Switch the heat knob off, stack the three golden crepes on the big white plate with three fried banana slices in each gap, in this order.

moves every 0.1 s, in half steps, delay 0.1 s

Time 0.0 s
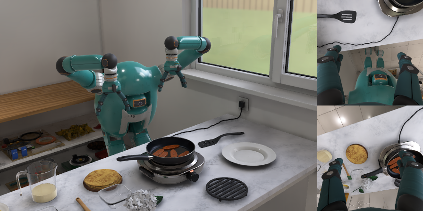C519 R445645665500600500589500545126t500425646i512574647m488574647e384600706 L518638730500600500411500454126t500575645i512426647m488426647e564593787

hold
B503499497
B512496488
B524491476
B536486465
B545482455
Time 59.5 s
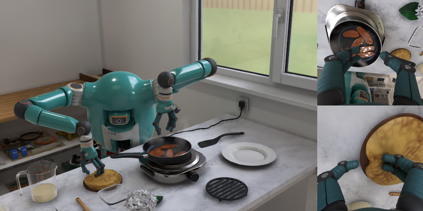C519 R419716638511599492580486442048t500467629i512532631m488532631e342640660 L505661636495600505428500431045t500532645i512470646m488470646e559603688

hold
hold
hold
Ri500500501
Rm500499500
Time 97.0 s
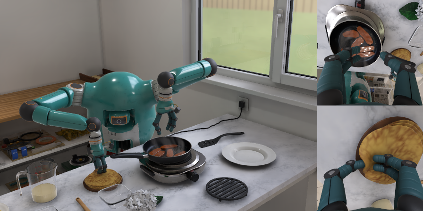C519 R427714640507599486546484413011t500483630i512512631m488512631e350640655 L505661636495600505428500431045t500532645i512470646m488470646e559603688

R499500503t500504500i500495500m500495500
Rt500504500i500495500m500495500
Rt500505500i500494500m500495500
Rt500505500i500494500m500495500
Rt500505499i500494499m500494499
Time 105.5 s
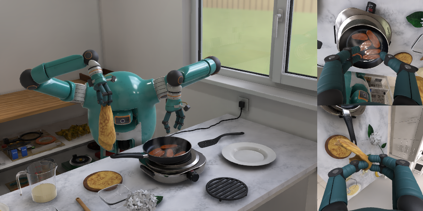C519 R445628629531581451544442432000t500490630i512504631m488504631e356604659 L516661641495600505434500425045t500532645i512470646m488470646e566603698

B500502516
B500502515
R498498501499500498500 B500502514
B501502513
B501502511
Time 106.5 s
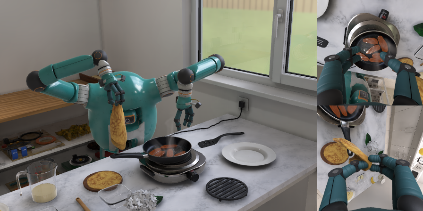C519 R456628629536581453549441436000t500490630i512504631m488504631e365604652 L527661647494600504440500420045t500532645i512470646m488470646e571603707

B500501504
B500501506
B501501509
B501501511
B501501513
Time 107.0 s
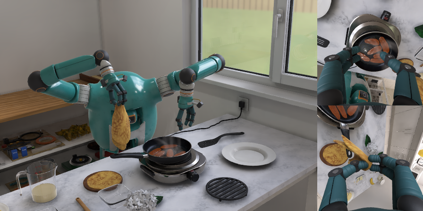C519 R459628629537581454550441437000t500490630i512504631m488504631e367604651 L529661649494600504442500419045t500532645i512470646m488470646e572603709

B500502515
B500502516
B501502516
B501502517
B501502517
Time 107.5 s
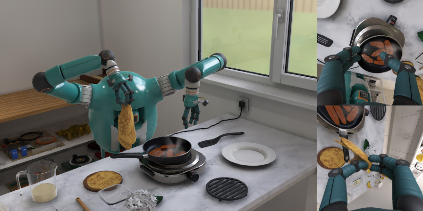C519 R467628630539581456554441440000t500490630i512504631m488504631e374604646 L536661653494600504446500416045t500532645i512470646m488470646e575603716

B500502516
B500502514
B500502513
B501502511
B501501509
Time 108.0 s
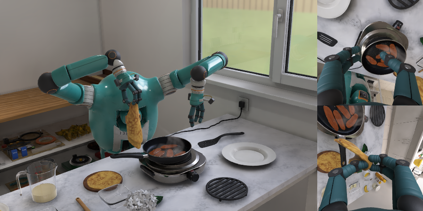C519 R475628632542581458557441443000t500490630i512504631m488504631e381604642 L542661659494600504451500413045t500532645i512470646m488470646e578603724

B500501507
B500500505
hold
B500500501
B500501503
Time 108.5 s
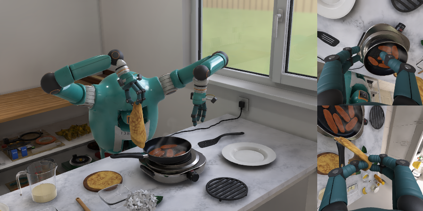C519 R478628632543581459559441444000t500490630i512504631m488504631e384604641 L545661661494600503453500412045t500532645i512470646m488470646e579603727

B500501507
B500501509
B501501511
B501502513
B501502515
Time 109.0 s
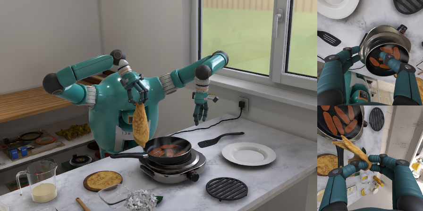C519 R482628633544581461560441446000t500490630i512504631m488504631e389604638 L548661664494600503456500410045t500532645i512470646m488470646e580603731

B500502516
B500502517
B501502517
B501502516
B501502516
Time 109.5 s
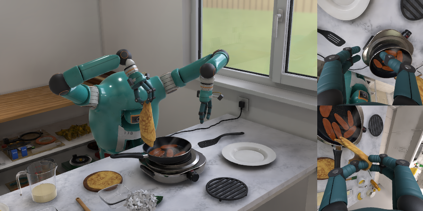C519 R491628635546581464563441450000t500490630i512504631m488504631e397604635 L554661670494600503462500408045t500532645i512470646m488470646e583603740

B500502515
B500502514
B500502512
B501501510
B501501508
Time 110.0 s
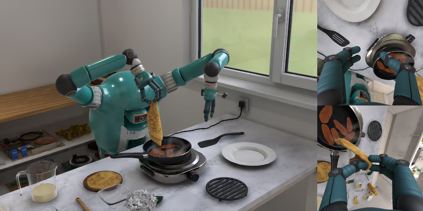C519 R497628638548581466566441453000t500490630i512504631m488504631e403604633 L559661675493600502466500406045t500532645i512470646m488470646e584603746

B500500505
hold
B500500501
B500501503
B500501506
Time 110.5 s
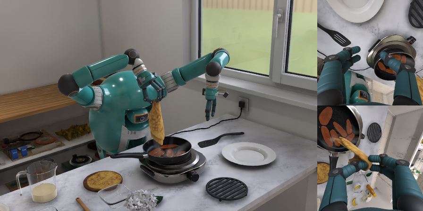C519 R499628638549581467567441454000t500490630i512504631m488504631e405604632 L560661677493600502468500405045t500532645i512470646m488470646e584603748

B501501508
B501501510
B500502512
B500502514
B501502516
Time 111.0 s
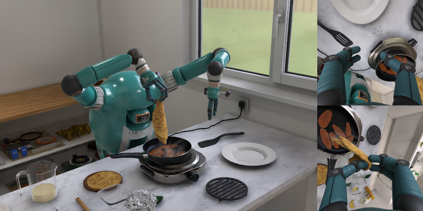C519 R504628640550581469568441457000t500490630i512504631m488504631e411604630 L564661681493600502471500404045t500532645i512470646m488470646e585603754

B501502517
B501502517
B500502516
B500502516
B501502516
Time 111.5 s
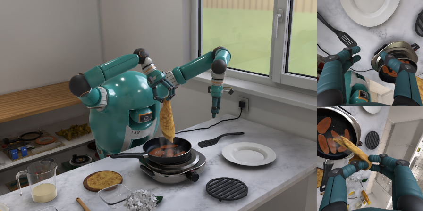C519 R512628644552581472571441461000t500490630i512504631m488504631e420604628 L569661688493600502477500403045t500532645i512470646m488470646e586603762

B501502514
B501502512
B500501511
B500501509
B500501506
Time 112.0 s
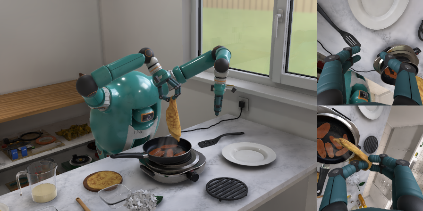C519 R518628647553581474573441465000t500490630i512504631m488504631e426604627 L573661695493600501482500402045t500532645i512470646m488470646e586603768

B500500503
B500500503
B501501510
B501503522
B501505536
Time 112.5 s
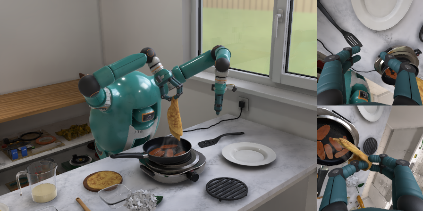C519 R521628649554581476573441467000t500490630i512504631m488504631e431604626 L575661698493600501485500401045t500532645i512470646m488470646e586603773

B501506548
B502507557
B502508565
B502509571
B503510575
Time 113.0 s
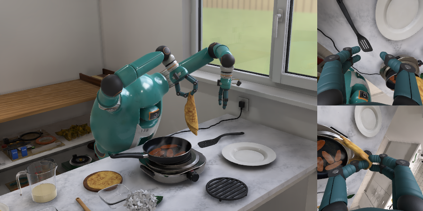C519 R544628666558581487579441482000t500490630i512504631m488504631e463604626 L587661725493600500506500400045t500532645i512470646m488470646e581603803

B503510576
B502509574
B502509570
B502508563
B502507555
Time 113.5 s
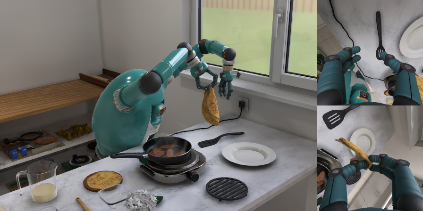C519 R567628693559581502581441503000t500490630i512504631m488504631e495604632 L594661761493600498530500405045t500532645i512470646m488470646e571603832

B501506545
B501504533
B501502520
hold
hold
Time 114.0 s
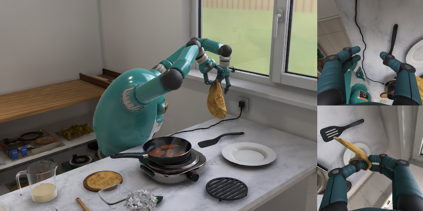C519 R577628713558581511579441515000t500490630i512504631m488504631e515604641 L593661783494600497544500410045t500532645i512470646m488470646e559603850

hold
hold
hold
hold
hold
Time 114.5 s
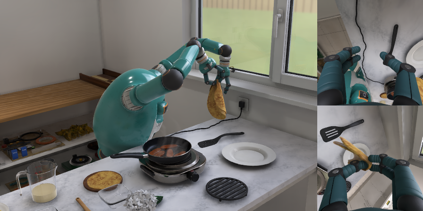C519 R577628712558581511579441515000t500490630i512504631m488504631e515604641 L593661783494600497544500410045t500532645i512470646m488470646e560603850

hold
hold
hold
hold
hold
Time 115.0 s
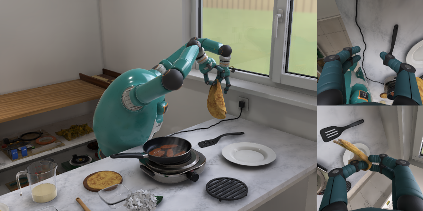C519 R577628712558581511579441515000t500490630i512504631m488504631e515604641 L593661783494600497544500410045t500532645i512470646m488470646e560603850

R503500497
R522504484501506502500
R544510467499512504500
R565514454500518506500
R576516444501520508500
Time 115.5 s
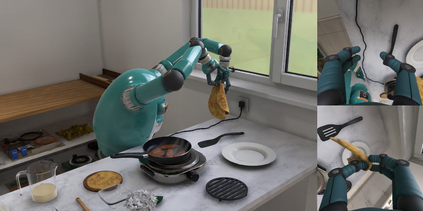C519 R584629707557582508581443510000t500490630i512504631m488504631e517606641 L593661783494600497544500410045t500532645i512470646m488470646e560603850

R583518439501522508500
R585518439500522506500
R583518439500522506500e528508522
R583516439500522506500e530504528
R583516439498524507500
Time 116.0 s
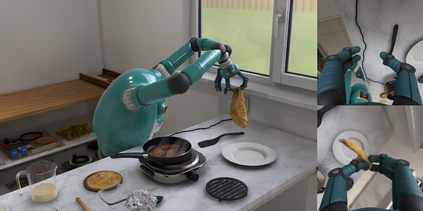C519 R606634691550586497586450492000t500490630i512504631m488504631e525610647 L593661783494600497544500410045t500532645i512470646m488470646e560603850

R583522439498522507500
R580532442501520508500
R575544446501520510500
R558566460501514510500
R543584476501508510500
